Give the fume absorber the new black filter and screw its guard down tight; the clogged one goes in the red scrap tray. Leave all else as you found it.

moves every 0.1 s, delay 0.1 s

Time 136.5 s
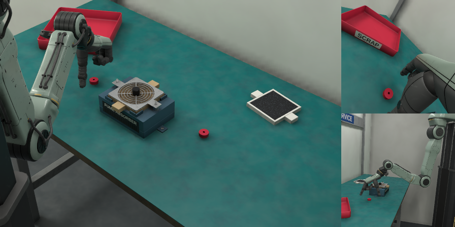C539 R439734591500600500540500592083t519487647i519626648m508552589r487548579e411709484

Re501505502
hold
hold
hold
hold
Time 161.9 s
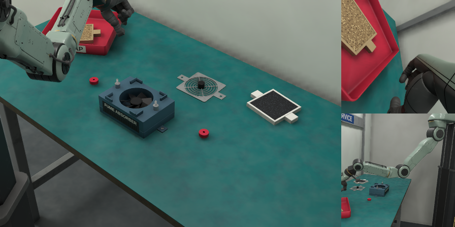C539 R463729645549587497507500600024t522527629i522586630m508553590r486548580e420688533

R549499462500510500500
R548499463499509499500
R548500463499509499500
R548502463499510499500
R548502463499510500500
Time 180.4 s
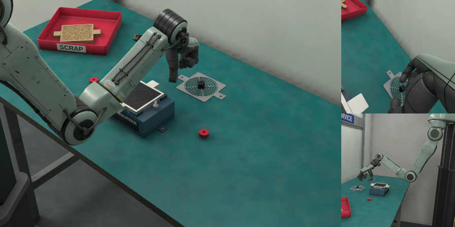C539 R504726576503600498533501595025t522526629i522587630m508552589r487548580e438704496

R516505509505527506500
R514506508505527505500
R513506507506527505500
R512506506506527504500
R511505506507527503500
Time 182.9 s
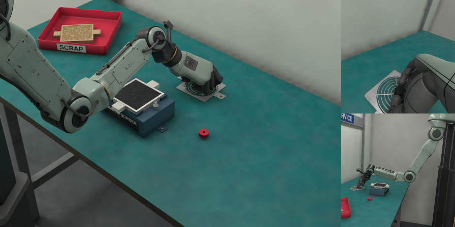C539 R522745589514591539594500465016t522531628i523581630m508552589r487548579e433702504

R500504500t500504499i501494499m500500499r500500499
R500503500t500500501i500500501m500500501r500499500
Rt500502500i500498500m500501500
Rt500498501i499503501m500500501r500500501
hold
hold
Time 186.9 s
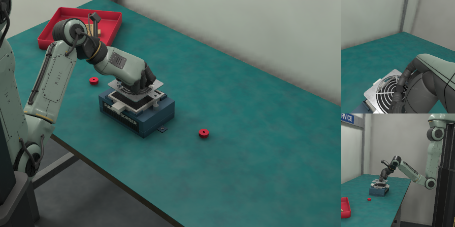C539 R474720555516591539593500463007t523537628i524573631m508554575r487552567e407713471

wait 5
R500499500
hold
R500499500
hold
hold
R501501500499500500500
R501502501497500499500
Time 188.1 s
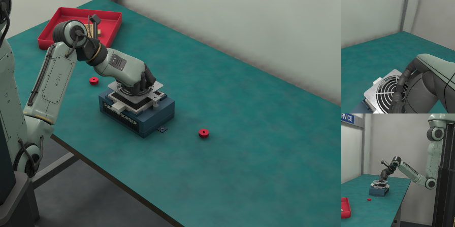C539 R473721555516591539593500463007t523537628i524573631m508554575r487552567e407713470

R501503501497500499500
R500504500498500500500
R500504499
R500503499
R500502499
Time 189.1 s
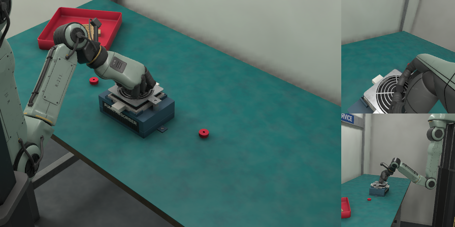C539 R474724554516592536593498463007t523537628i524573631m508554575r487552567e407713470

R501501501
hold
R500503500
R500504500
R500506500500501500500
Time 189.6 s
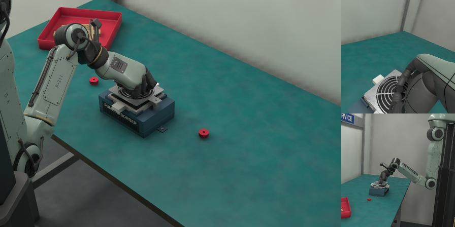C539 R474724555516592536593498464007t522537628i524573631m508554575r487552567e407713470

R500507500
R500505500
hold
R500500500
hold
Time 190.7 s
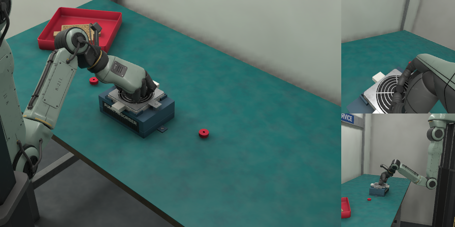C539 R474727555516592536593498464009t522536628i524574631m508554575r487552567e407713468

R500499500t500496500i499503500
R500497500t501492501i499509499m500499504r500498503
R500493500t500489502i499511499m500499507r500497507
R500489500500501500500t500494500m500500507r500497508
R499486501t500499499m500500507r500498508
R497484504i500501500m500500507r500499506
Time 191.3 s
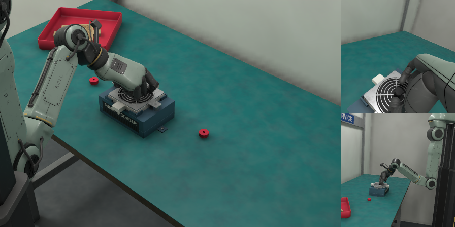C539 R474724555516592536593498463024t522525630i523585630m508553582r487549573e407713470

R496485505m500499506
R497491503
hold
hold
hold
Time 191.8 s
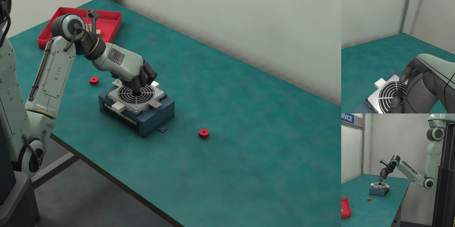C539 R473718556516592536593498463023t522527628i523586630m508552589r487548579e408712474

Rt500500502i500501503m500500502
Rt500494510i500509512m499501514
Rt501480519i501524519m498512537
Rt499468517i504533515m499545554
Rt500467509i507527507m501569545
Rt497479501i507514500m502553523
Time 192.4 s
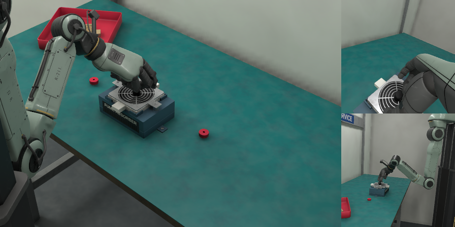C539 R473719556516592536593498463059t523509646i523610649m506564627r487548579e408712474

Ri505505499m502531503
Rt498497500m501513500
hold
Rt499499500
hold
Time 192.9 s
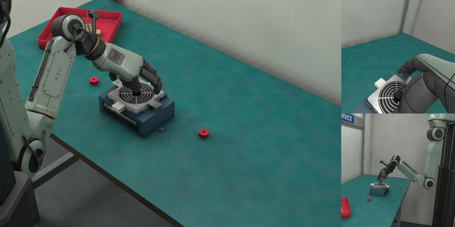C539 R473719556516592536593498463115t520488647i531625649m508624650r487548579e408712474

Re499496497
R500501500e498492495
Re498489494
Re498488493
Re497485493
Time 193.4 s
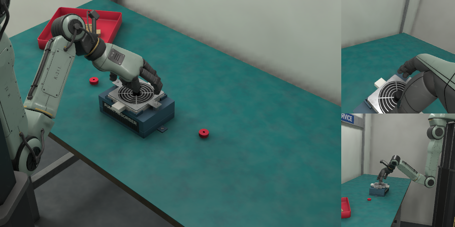C539 R473719556516592536593498463115t519487648i531625649m508625650r487548579e408710472

Re497483492
Re497482491
Re497481492
Re497480492
Re497479492
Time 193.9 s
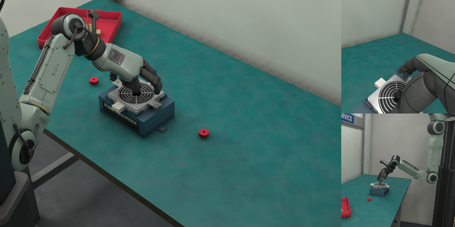C539 R473719556516592536593498463115t519487648i531625649m508625650r487548579e406700468

Re497479493
Re498479494
Re498479494
Re498479495
Re499480496
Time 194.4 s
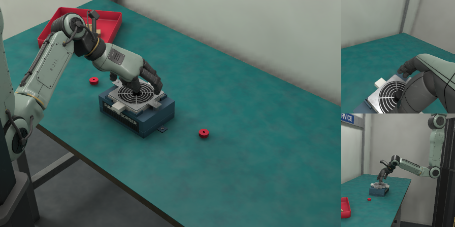C539 R473719556516592536593498463115t519487648i531625649m508625650r487548579e405689465

R500499500e499483497
Re499486498
Re499488498
Re500490499
hold
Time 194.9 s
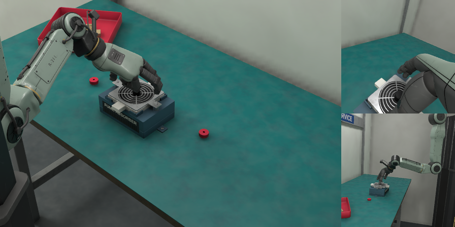C539 R473719556516592536593498463115t519487648i531625649m508625650r487548579e405680463

R499499500e500496499
hold
hold
hold
hold
R500496501499496500500t500502501i500494501m500498500
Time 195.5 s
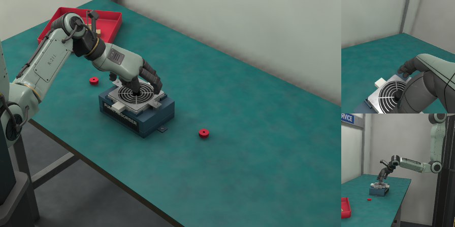C539 R472719556516592536593498463115t519487648i531625649m508625650r487548579e405678463

R499493502498491501500t500506501i500490501m500494500
R498493504497485501500t500509501i500488501m500491500
R496495506495479501500t500510501i500489500m500489500
R495496507494475501500t500511500i500490500m500489500
R494498509494474501500t500511500i500489500m500489500
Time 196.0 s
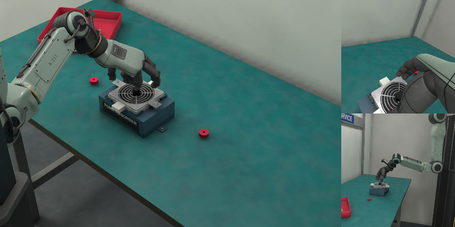C539 R471716558507594533599498484099t520496649i531612650m508616650r487548579e403678461

R493500510495473500500t500510500i500489500m500489500
R492501511495473499500t500510500i500489500m500489500
R491502511494473499500t500511500i500489500m500489500
R490503512494473498500t500510500i500495500m500489500
R489504514495473497500t500509500i500495500m500495500
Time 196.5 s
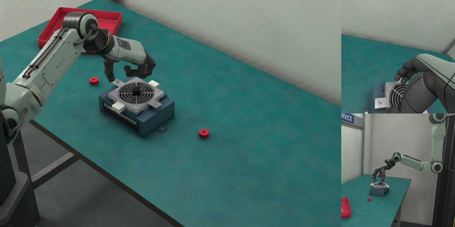C539 R466717563493597522594499535066t519512649i531595650m508599650r487548579e403678461

R488506515495473497500t500507500i500497500m500495500
R486507515495473497500t500503500i500497500m500496500
R484507517496473496500t500498500i500499500m500499500
R482509519496473496500t500506499i500496499m500496499r500500499
R479512522496473496500t500501500i500499500m500499500r500500501
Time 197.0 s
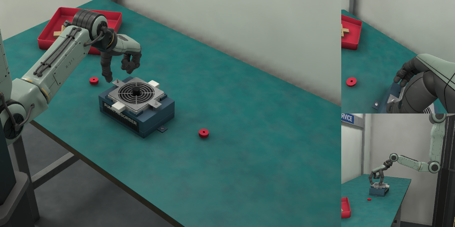C539 R460719570491599509568499573050t519521649i531590650m508591650r487548579e405678466

R475515526497474495500t500504500i500498500m500497500r500501500
R471518530498475495500t500499500i500502500m500501500r500500501
R469520532499480497500i500501500
R470520531499486498500m500501500
R476517524500492499500
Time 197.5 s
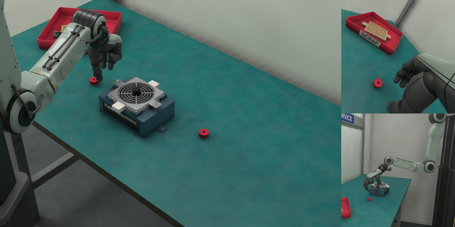C539 R445729585499600500523500597047t519523649i531589650m508589650r487548580e410678476

R484511515
R492505507
hold
hold
hold
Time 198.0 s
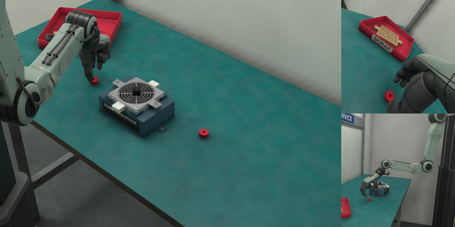C539 R438734593500600500515500599048t519523649i531589650m508590650r487548580e411677480

R500505499t500503500i500497500m500496500
R499510499t500505500i500495500m500495500
R499512499m500495500
R500511499i500499500m500498500
R500510499t501513498i499494499m500494498r500501497
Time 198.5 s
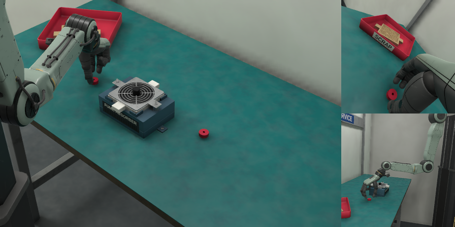C539 R437737592500600500516500599041t520526649i531586650m508586650r487548580e410677480

R500509500t500501500i500499500m500499500r500501500
R500507500t500506499i500496500m500496499r500500499
R500505500t499495501i501502501m500502501r500499502
hold
R500501500t500496501i500502500r500500501
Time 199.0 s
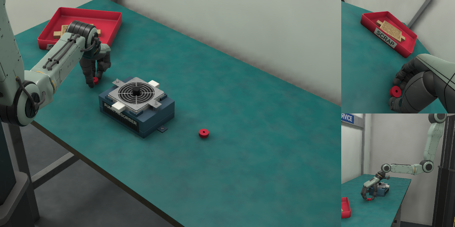C539 R437742592500600500516500599030t520533648i531582650m508581649r487549579e410677480

hold
Rm500501500
Rt500503500i500498500m500498500
Rt500506500i500494500m500495500
Ri500491500m500491500
Rt500505500i500495500m500495500
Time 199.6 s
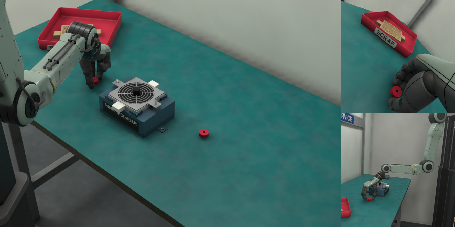C539 R437742592500600500516500599028t520533649i531580650m508580650r487548580e410677480

Rt500504500i500495500m500495500
Rt500500499i500499500m500499500
Rt501513496i499493498m500493497r500500498
Rt503526491i498487496m499488495r500500496
R500499500t503532488i498485494m499485493
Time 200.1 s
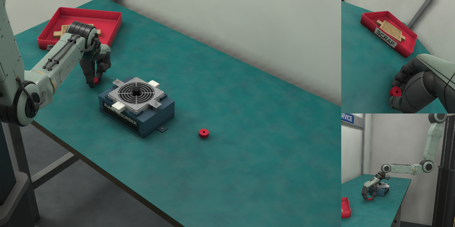C539 R437742592500600500516500599020t520536648i531575650m508575649r487548579e410677480

R500497500i498485494r500500496
R500494500i497484494m499485493r500500497
R501490499t504529489i497485495r500500497
R503486497t504528490m500486494r500500497
R506480493500499500500t503526491i498486496r500501497
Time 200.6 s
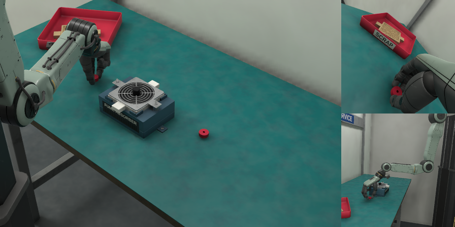C539 R438739592500600500516500599017t519538648i531574649m507574649r487549574e410677480

R510475488500497500500t503525491i498487496m500487495r500501497
R517470481500490500500t503523492m500488495r500501497
R522467475500484500500t503521493i498489496m499489496r500501497
R522471474499478500500t502520494m500490496
R520478477499474500500t502519494i498490496r500502498
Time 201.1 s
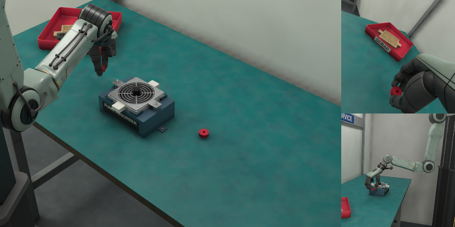C539 R445725584500600501502499600017t520538648i531574650m508574649r487550569e411677477

R517484481499472500500t502518495i498490497m500491496
R515488484499472500500i498491497
R512491487499472500500t503520494
R511493488499472500500i498490497
R510495489499472500500
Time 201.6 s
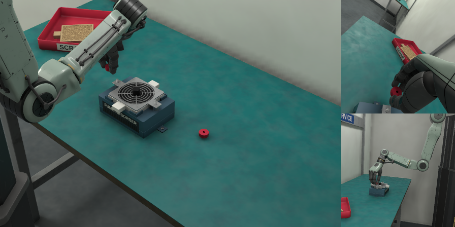C539 R454716573501600501448500586018t519537648i531574649m508574649r487552567e419676483

R509497491499472500500
R508499492499472500500
R507501493499473501500
R506504495499478501500
R504506496499483500500
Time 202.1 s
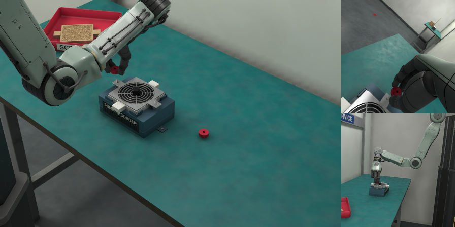C539 R458715568500600501415500553018t520537648i531574650m508574649r487552567e430672493

R502507497499490500500
R500506499499496500500
hold
hold
hold
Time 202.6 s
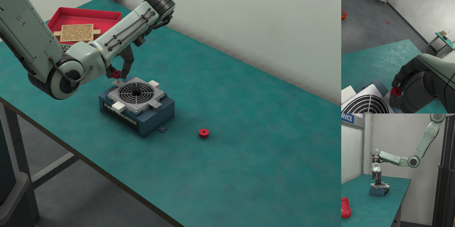C539 R459718567500600500407500537018t520537648i531574650m508574649r487552567e432670497

R500502500
R500504500
R500505500
R500505500
R500505500
R500504500
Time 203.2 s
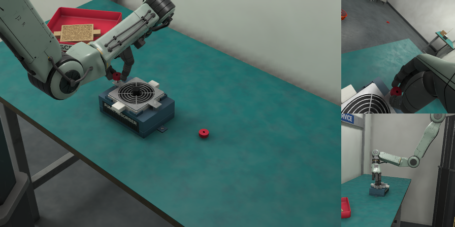C539 R459720567500600500407500537018t520537648i531574650m508574649r487552567e432670497

R500503500501505499500
R500502500501513499500
R500501500500526500500
R500500500500536500500
R500500500501541500500
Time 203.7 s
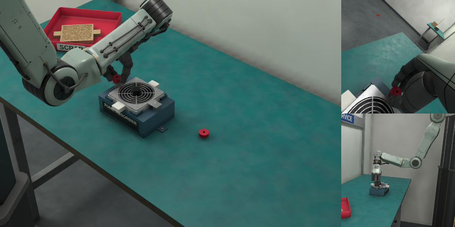C539 R459721567500600500417501556018t520537648i531574650m508574649r487552567e429673492

R500500500501542500500
R500500500501540500500
R500500500501538499500t501519494
R500500500500536499500
R500500500500533499500
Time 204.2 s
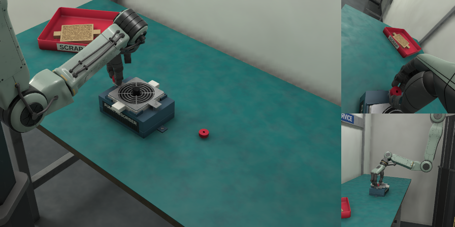C539 R459722567500600500472500596018t520537648i531574650m508574649r487552567e413677475

R500500500501532500500
R500500500501530500500
R500500500500528499500
R500500500500528499500
R500500500501527500500
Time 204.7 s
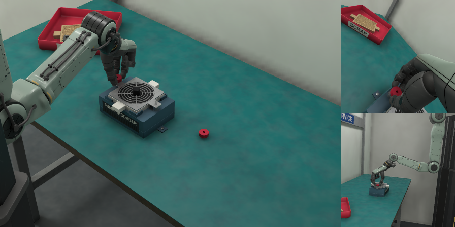C539 R459722567500600500533500594018t519537648i531574650m508574649r487552567e405678466

R500500500501527500500
R500500500500527500500
R500500500499528500500
R500500500499530500500
R500500500500531500500
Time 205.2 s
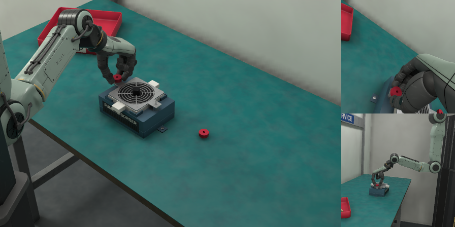C539 R459722567501600500579499561018t519537648i531574650m508574649r487552567e405678466

R500500500500533500500
R500500500500536501500t504519494
R500500501500539501500
R500500501499541500500
R500500501499541500500
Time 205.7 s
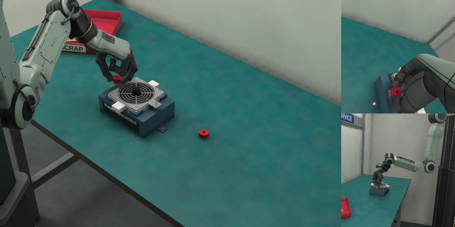C539 R459722567501600501600499500018t519537648i531574650m508574649r487552567e409677479

R500500501500539501500
R500500501500524501500
hold
R500499500
R500499500500500500500
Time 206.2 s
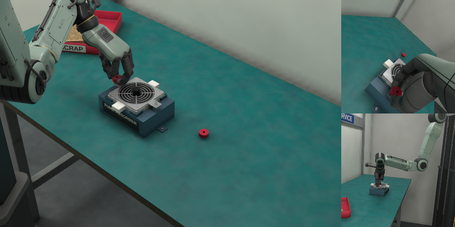C539 R459722567501600500586499449018t519537648i531574650m508575649r487552567e412674495

hold
hold
R500500500500500501500t502514496i499492498m500493498
R500500500500499501500t501505499i500497499m500498499
Rt500499500i500501500m500501500
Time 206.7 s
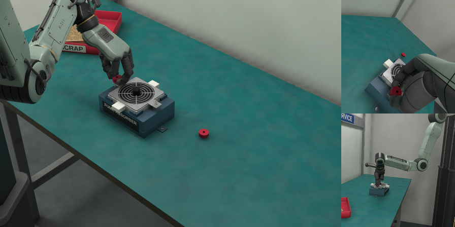C539 R459722567501600500586499449018t520537648i531574650m508575649r487552567e412674495

R500500500500498500500
R500500500500492500500t500499500i499501500m500501500
R500500500500485500500i500501500
R500500500500473500500t500497500i500503500m500503500
R499500500500463500500t500496500i500505500m500505500
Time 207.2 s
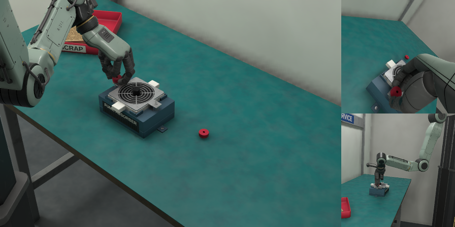C539 R459722567500600500590500457022t519535649i531576650m508576650r487552567e411675492

R499500499501460500500i500504500m500505500
R500500499501460500500m500503500r500499502
R500500499501463499500r500498506
R500500499501466499500r500499507
R500500499501468500500r500499506
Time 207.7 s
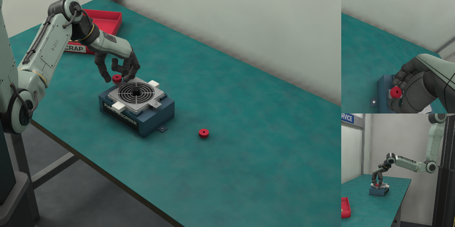C539 R458721567500600500595500531031t519531649i531581650m508582650r487551569e408678472

R501500499500470500500r500499506
R501500499500472500500r500498505
R500500500501473500500r500499504
R500501500501473500500
R501500500500473500500
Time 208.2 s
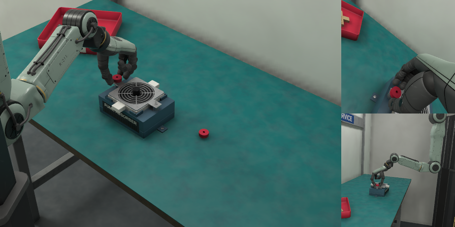C539 R459721567501600500564500577031t519531649i531581650m508582650r487548579e405678465

R501500500500472500500
R500500500500472500500
R500500499500472500500
R501500500500470500500
R501501500499467501500
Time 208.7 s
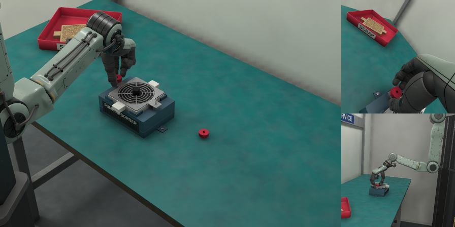C539 R459721567501600501516499599031t519531649i531581650m508582650r487549579e407678468

R501500500499465501500
R501500500499463500500
R501500500499460500500
R501500500499458500500
R501500500499458500500
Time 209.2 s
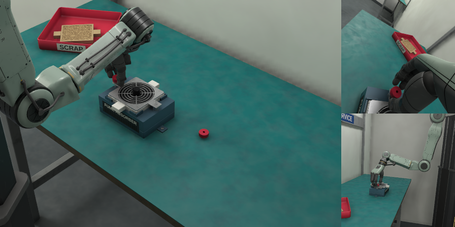C539 R459722567501600501450500587031t519531649i531581650m508582650r487549579e419676481

R500500501499458501500
R500500501499459501500
R500499501499473500500
hold
hold
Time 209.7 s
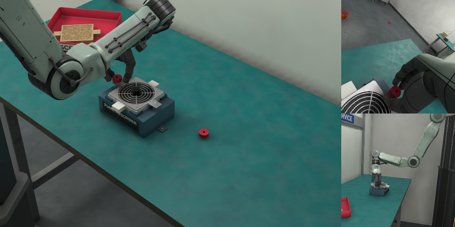C539 R459721567500600501406500533031t519531649i531581650m508582650r487549579e433670497

R500500499499500500500
hold
Rt500503500i500497500m500497500
R500501500500502500500t500505500i500495500m500495500
R499500499500505500500i500495500
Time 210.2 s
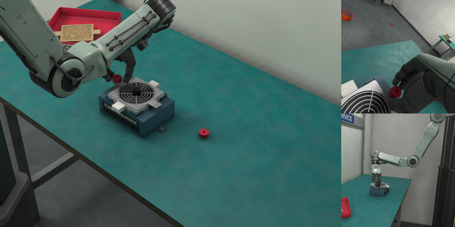C539 R459721567500600500405500532031t519531649i531581650m508582650r487549579e433670498

R499500499500509500500t500504500i500495500m500495500
R500500499500518500500t500504500i500499500m500496500
R500500499500531500500t501509498i499495499m500497499r500500499
R500500499500539500500t502518495i498491497m500493497r500500496
R499500500500542500500t503525490i498486495m499489494
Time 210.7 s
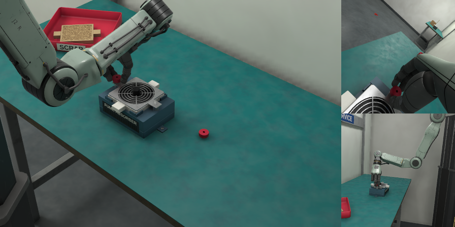C539 R459722567500600500419500559020t519537649i531576650m508576650r487549579e428673491

R499500500501542500500m499489495r500500496
R499499500501541499500t504526491i498485495m499487495r500500497
R499499500500539499500r500500497
R499499500501536499500t505527490i497485495m500487495r500501497
R499499500501534499500t505526491i497486496m500488495r500501497
